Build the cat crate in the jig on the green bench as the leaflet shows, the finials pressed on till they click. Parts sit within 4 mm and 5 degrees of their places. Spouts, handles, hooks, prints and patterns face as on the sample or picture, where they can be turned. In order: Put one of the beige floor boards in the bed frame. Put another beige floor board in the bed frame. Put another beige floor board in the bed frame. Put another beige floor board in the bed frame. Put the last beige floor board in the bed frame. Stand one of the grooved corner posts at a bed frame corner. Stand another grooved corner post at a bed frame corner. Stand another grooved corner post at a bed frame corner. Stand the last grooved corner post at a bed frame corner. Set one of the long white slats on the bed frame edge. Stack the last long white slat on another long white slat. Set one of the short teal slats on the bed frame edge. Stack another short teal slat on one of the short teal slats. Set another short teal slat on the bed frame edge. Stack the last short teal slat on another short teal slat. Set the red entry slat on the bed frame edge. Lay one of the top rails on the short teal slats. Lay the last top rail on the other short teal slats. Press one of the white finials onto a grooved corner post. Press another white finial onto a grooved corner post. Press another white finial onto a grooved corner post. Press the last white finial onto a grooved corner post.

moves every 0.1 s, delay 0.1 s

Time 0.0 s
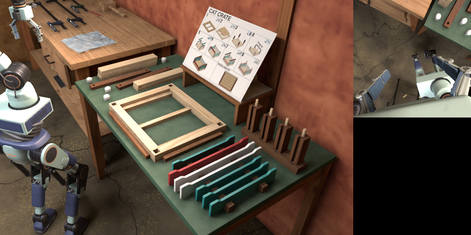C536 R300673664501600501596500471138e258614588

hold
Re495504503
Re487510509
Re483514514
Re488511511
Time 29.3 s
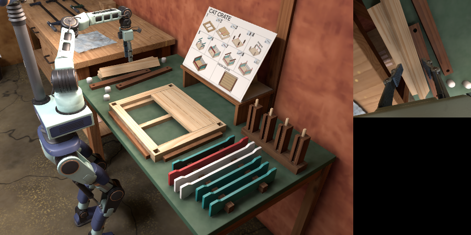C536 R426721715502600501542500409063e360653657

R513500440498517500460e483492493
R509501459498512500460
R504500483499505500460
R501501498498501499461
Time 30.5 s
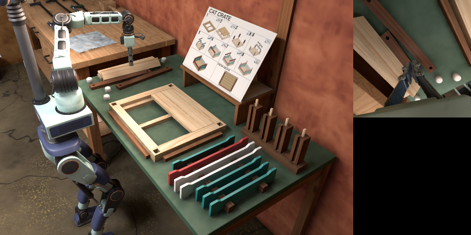C536 R433720694500600503523503403010e355647654

R532499538521490507540
R535500542523489508535
R536504543524489509500
R535509542524489509500
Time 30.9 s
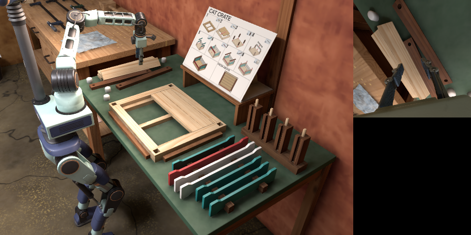C536 R446721710488595529534532412066e376645654

R532518538522490509500
R528525532519492509500
R519526522514495507500
R511522512508497504500
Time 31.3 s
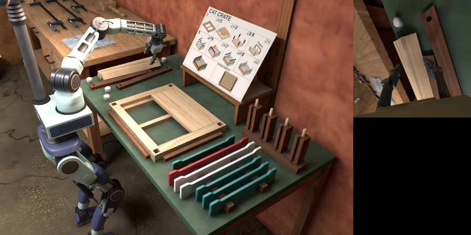C536 R459728726468580552540561431072e404656653

R504515505504499501500
R501509502
hold
hold
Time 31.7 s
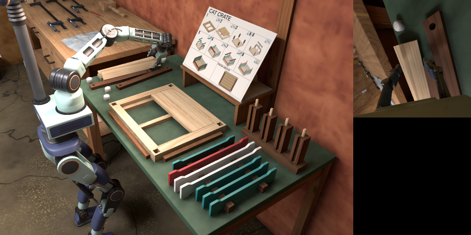C536 R462735729464574556539567437072e411663652

hold
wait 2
R498505503
R496511506
R494512507
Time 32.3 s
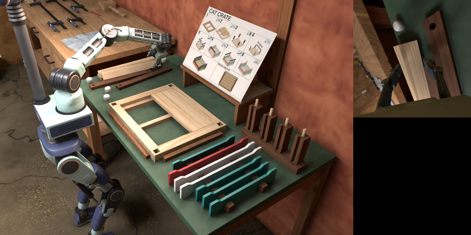C536 R461736730464574556539567437072e411663652

R495510507
R497507506
R498505504
hold
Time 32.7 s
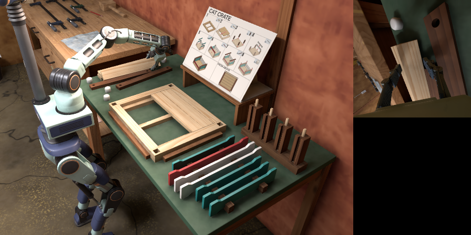C536 R459741733464574556540567437072e410666653

hold
hold
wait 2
R500500500500500501460
R500500500500500501460
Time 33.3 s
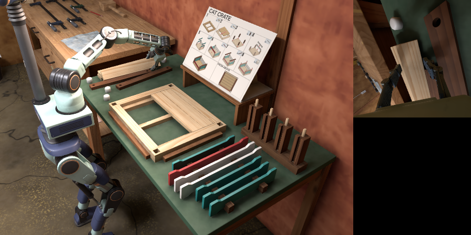C536 R459741733464574556539567437072e410666654

R500500500500500500460
R500500500500500500460
R500500500500500500490
R500500500500500500490
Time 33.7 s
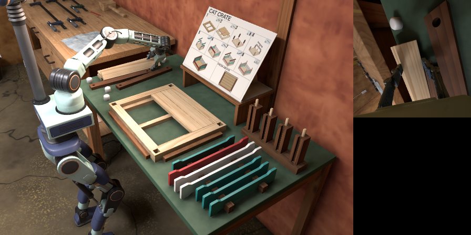C536 R459741733464574556539567437063e411666653

R500500500500500500490
hold
R499498500498500498500
R498494501494500496500
R495491502491499494500
R491491502489499493500
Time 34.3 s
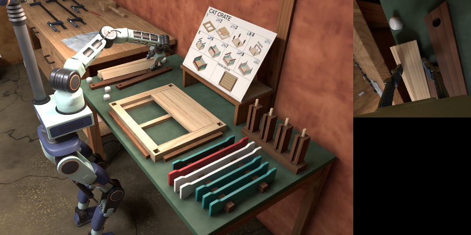C536 R459740733466577554541563434063e409666654

R488491501488500493500
R486491501488500492500
R485493501488500492500
R484494502488500492500
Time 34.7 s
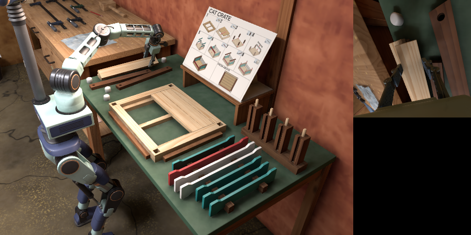C536 R454736734476589539548546426063e400663657

R483495502488500493500
R482496501488500493500
R481497500488500492500
R479498501488500492500
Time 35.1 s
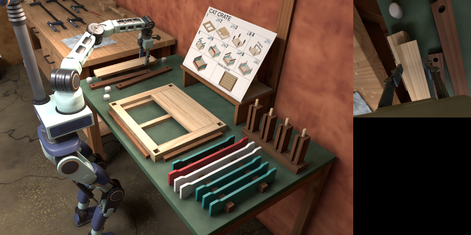C536 R447734734487597523552526419063e392663659

R478499501488500493500
R476500500489499494500
R477500498491499495500
R477500497494499497500
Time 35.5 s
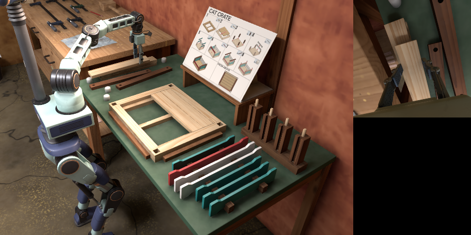C536 R437733734499600505555505416063e385666661

R481501497
R486502496
R492502497499500501500
R497501499499500500500
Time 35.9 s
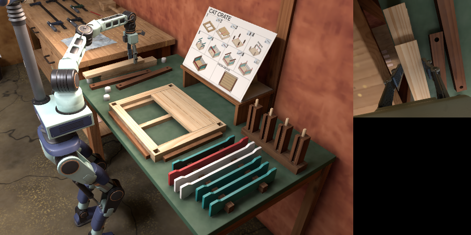C536 R429733733502600500555499417063e377666662

hold
hold
R500500500
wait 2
R500500500500500500519
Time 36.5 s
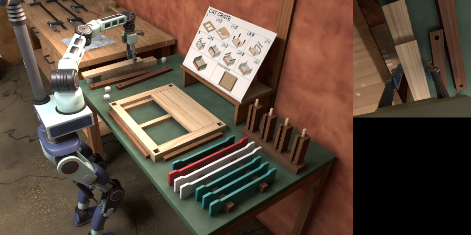C536 R428734733502600499555498417063e376666662

hold
hold
hold
hold
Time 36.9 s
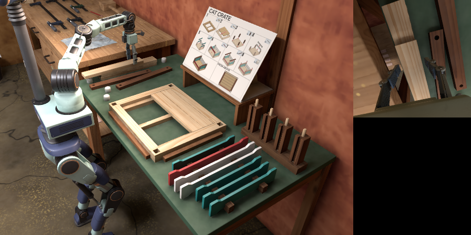C536 R428734733502600499555498417082e376666662

hold
R500497500
R500491500
R498482499
R494473496
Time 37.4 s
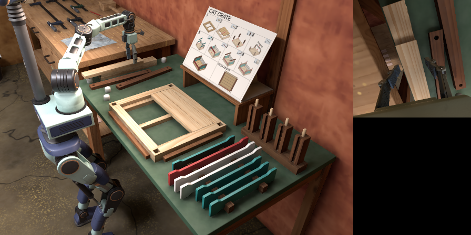C536 R428732733502600499555498417082e377666662

R486472491
R475479484
R464488478
R458496474499499500500
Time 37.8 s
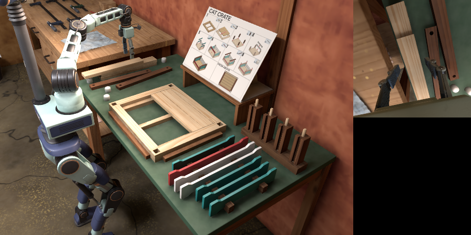C536 R422721729502600500555499417082e368658660

R459501473e448490486
R462504475
R471508482
R482514488
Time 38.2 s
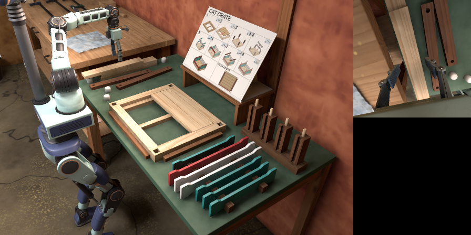C536 R405721717502600501556500417082e345652653

R491517494
R497512498
R500506500
hold
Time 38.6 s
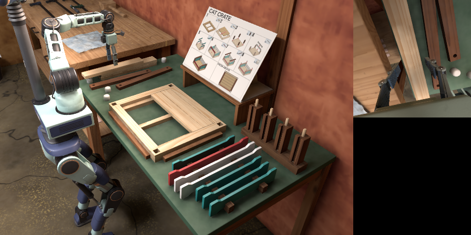C536 R400726714502600500556499417082e339653651

hold
hold
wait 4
R500505500
R500510500
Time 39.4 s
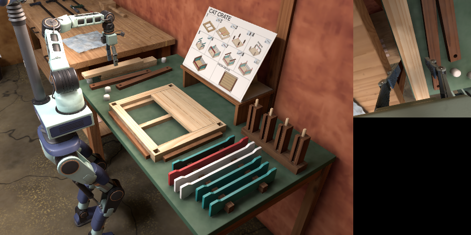C536 R400727714502600500556499417082e339654651

R500513500
R500512500
R500509500
R500506500
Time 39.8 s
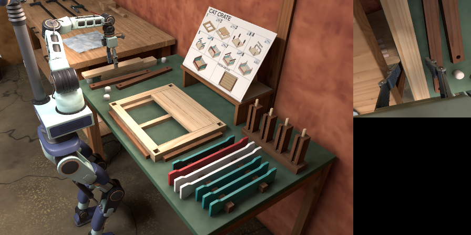C536 R400732714502600500556499417082e339656652

R500503500
hold
hold
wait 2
R500500500500500500460
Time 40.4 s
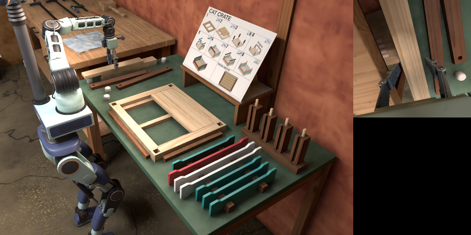C536 R400733714502600500556499417082e339656652

R500500500500500500460
R500500500500500500460
R500500500500500500460
R500500500500500500490
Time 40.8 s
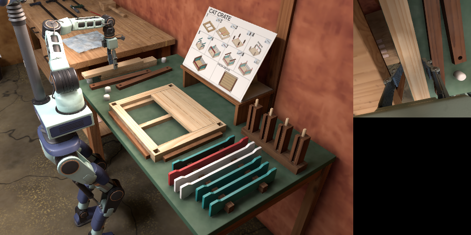C536 R400733714502600500556499417063e339656652

R500500500500500500490
R500496499500500500490
R501489498500501500500
R504480490500503500500
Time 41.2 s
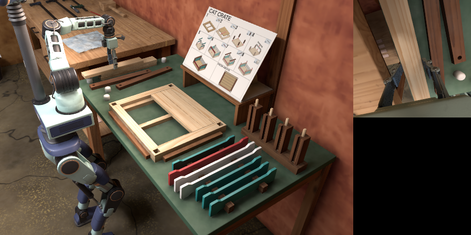C536 R400732714502600500556499417063e339656652

R509471478500507500500
R515472464500511500500e493483489
R520481451500515500500e491486489
R522491445499517500500
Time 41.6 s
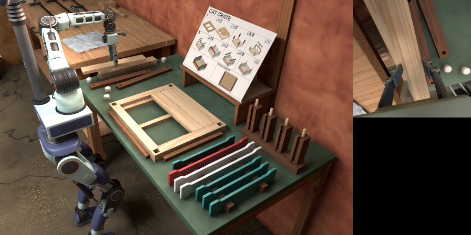C536 R405721702502600501545500411063e337650648

R522497442499518500500
R523500441498518500500
R523500442498518500500e502495498
R524499442499518500500e505497501
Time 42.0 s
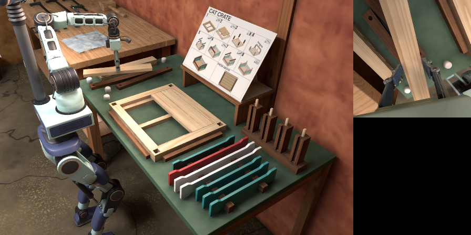C536 R415720677501600500519500402063e335644644

R524500443499518500500e508496502
R524500443498518500500e513496504
R524500442498518500500e517495505
R524500442499518499500e522495506
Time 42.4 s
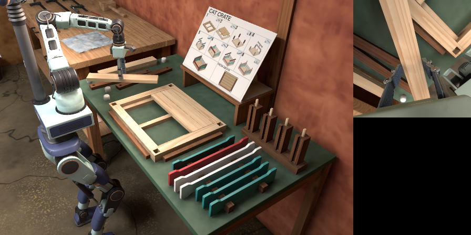C536 R426720652500600500492500400063e339642645

R524500441499518499500e527495507
R524499442499518500500e532495508
R524499442499518500500e539494507
R524500442499518500500e542493505
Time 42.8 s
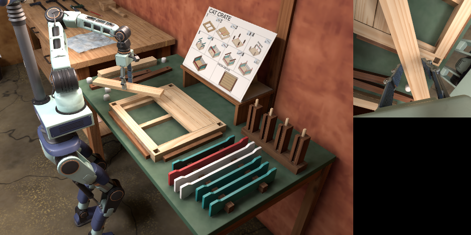C536 R436720627500600500465500406063e351639647

R524500443499518499500e546493502
R524499442499518499500e551493499
R524499443499517500500e554493495
R524500443499517499500e556494491
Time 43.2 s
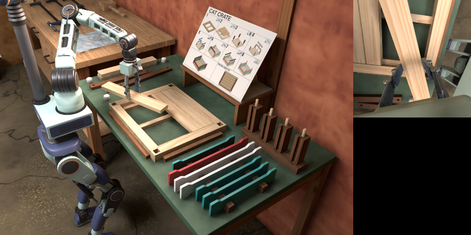C536 R446720602500600500441500419063e371635648

R525500443499518499500e557495486
R522503447499517499500e555498483
R521509450499515499500e552501481
R516515462499512499500
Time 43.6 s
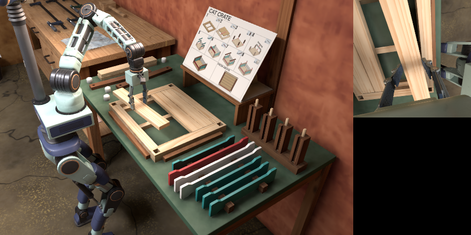C536 R457722578500600500422500437063e397632642

R510521477499508499500
R505520489
R502513497
R501506500500500500500
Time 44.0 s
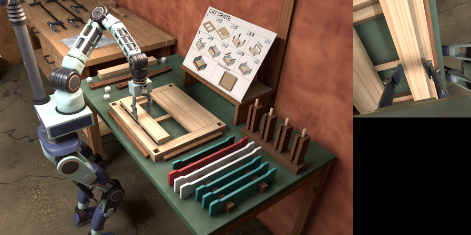C536 R461730569501600499417500445063e411634637

hold
hold
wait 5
R500501501
R500502502
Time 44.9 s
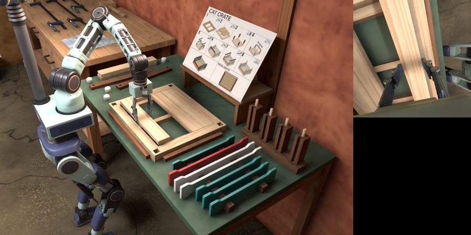C536 R461731569501600499417500445063e412634636

R499503502
R500504501
R500505501
R500505501
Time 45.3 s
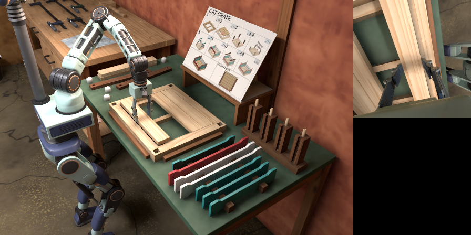C536 R461732570501600499417500445063e412635637

R500504501
R500504500
R499504499
R499504499
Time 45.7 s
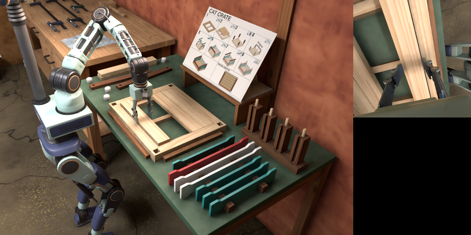C536 R461735570500600499417500445063e412636637

R499504499
R499504499
R499503500
R499501500
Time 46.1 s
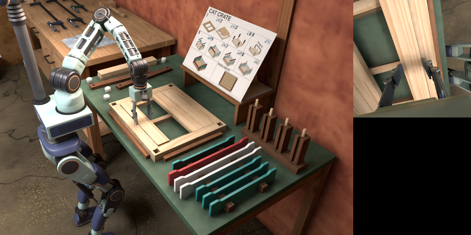C536 R460737569501600499417500445063e413636637

hold
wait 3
R500500500500500500510
hold
hold
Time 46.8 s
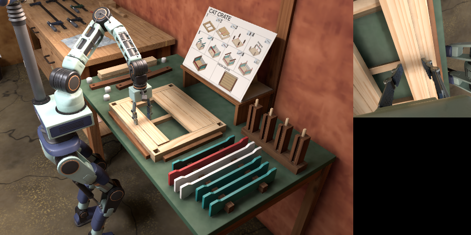C536 R460737569501600499417500445063e413636637

hold
R500496500
R500490501e496499502
R499481507500498500500e487496505
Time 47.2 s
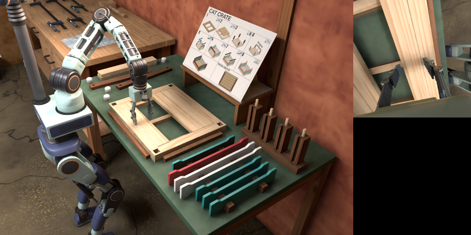C536 R460736569501600499417500445073e413636637

R497471516500495500500e475492508
R493470531500491500500e462492513
R489478544500488500500e453496518
R487488554500485501500e449501519
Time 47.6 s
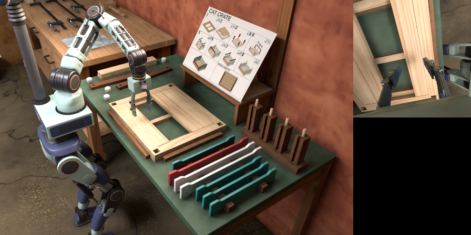C536 R459725577501600499421501439073e402633640

R487496558500484501500e450504516
R487499559500483501500e452506513
R486500559500483500500e455506509
R486500559501483500500e458506506
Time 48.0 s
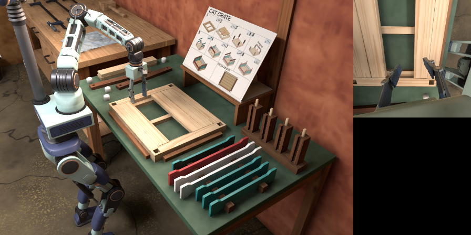C536 R453722601501600499438499422073e380635648

R486501560501484500500e463506503
R487501559501484501500e468505501
R487500559501483500500e472505499
R487500559501483500500e476505499
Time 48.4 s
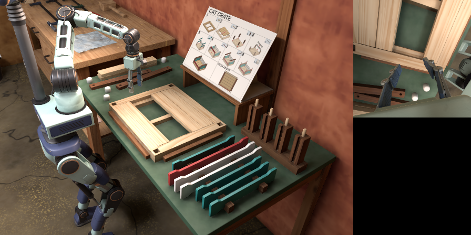C536 R446722627501600498459499409073e363638650

R487500559501484500500e481505499
R487500559501484500500e485506500
R487500559501483500500e489506501
R487500559501483501500e494506502
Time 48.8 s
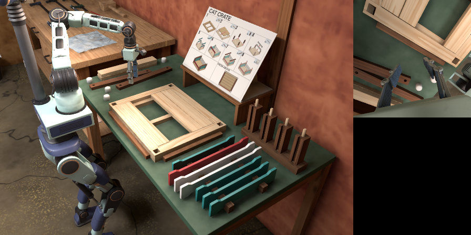C536 R440722653502600498483499401073e353641650

R487500559501484501500
R487500559501484500500
R487500560502483500500
R488500559502483500500
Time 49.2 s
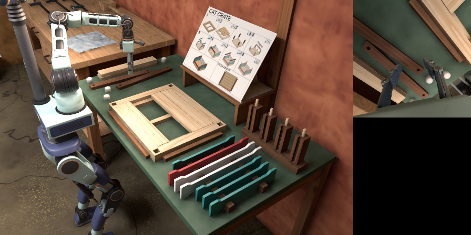C536 R434722679502600498509498400073e351644651

R488500558501484500500
R488500558501484500500e515515511
R489500559502484501500e520517512
R489503556502484501500
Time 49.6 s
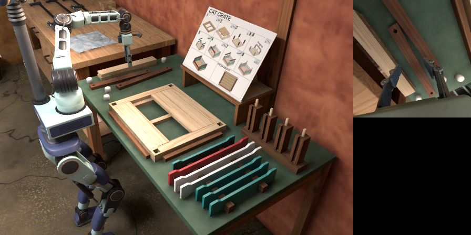C536 R427722705502600498533497406073e356650655

R491509551502486500500
R493516540501489500500
R496521526501493501500
R499519514502497501500
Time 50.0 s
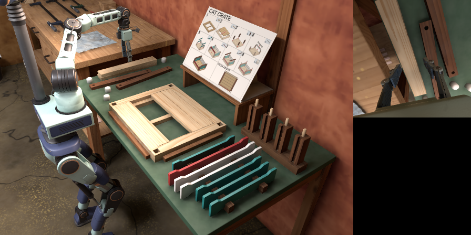C536 R422726726502600498553497415073e366658660

R501512505502499500500
R502506501
hold
hold
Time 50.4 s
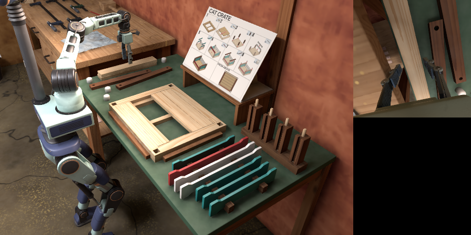C536 R421732730502600499555498417073e368662661

hold
hold
hold
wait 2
R500506499
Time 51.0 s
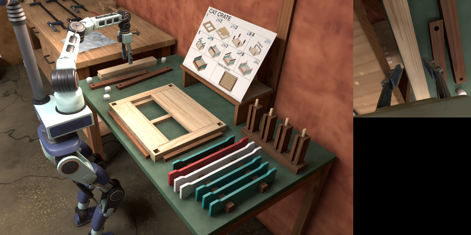C536 R422732730502600500555499417073e368662661

R500511499
R500514500
R500512500
R500509500
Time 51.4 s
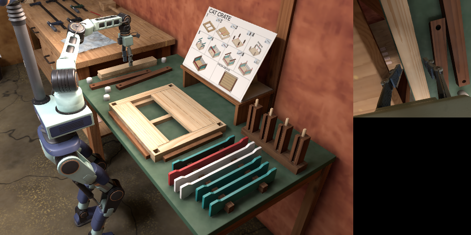C536 R422736730502600499555499417073e367663661

R500506500
R500503500
hold
hold
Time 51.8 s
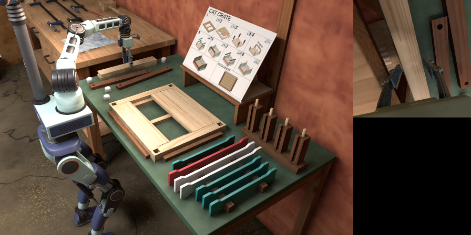C536 R422739730502600500555499417073e367665662

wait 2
R500500500500500500460
R500500500500500500460
R500500500500500500460
R500500500500500500490
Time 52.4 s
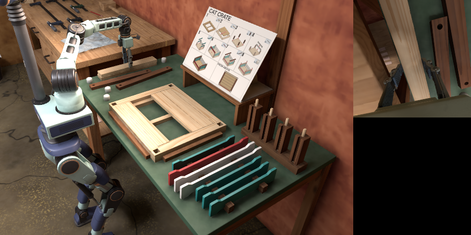C536 R422739730502600500555499417063e367665662

R500500500500500500490
R500500500500500500490
R500496499
R501489498
R503478490500503500500
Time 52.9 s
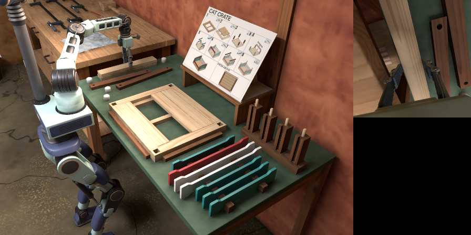C536 R422738729502600499555499417063e367664662

R508466476500507500500
R513462461500511500500
R517468449499515500500
R519480443499517500500
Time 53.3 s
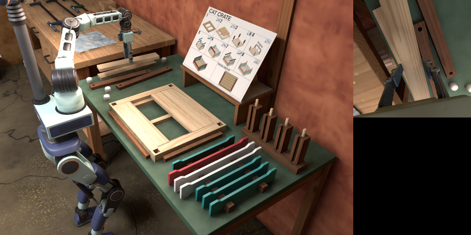C536 R426724717502600501544500410063e363655658

R520491441499518500500
R520498440498518500500
R520500440498518500500
R520500439499518500500e498494496
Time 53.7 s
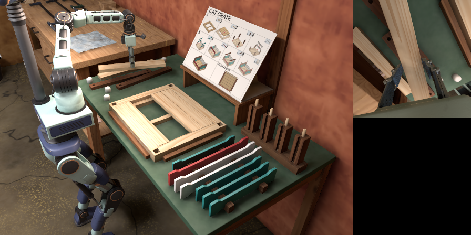C536 R435720692501600500519500402063e357646653

R521500439499518500500
R521500439498518500500
R521500439498518500500
R521500440499517500500
